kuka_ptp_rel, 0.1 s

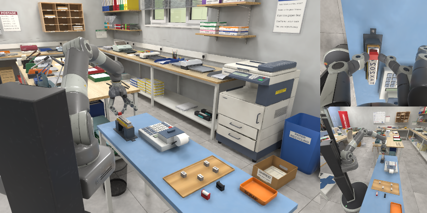R joints -35 51 -28 72 4 72 20, 705 211 135, 3 -2 -100, 82 -57 3, 20, tips 0 -22 176, 30 111 168, 0 21 178, -30 104 172. Torso joints 764. Base. Camera -474 -505 694, 87 32 -36, 35 -94 0

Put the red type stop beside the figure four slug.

PTP_REL {A1 0.00, A2 0.04, A3 0.00, A4 -0.06, A5 0.00, A6 0.02, A7 0.01}
GRIP(4.8)
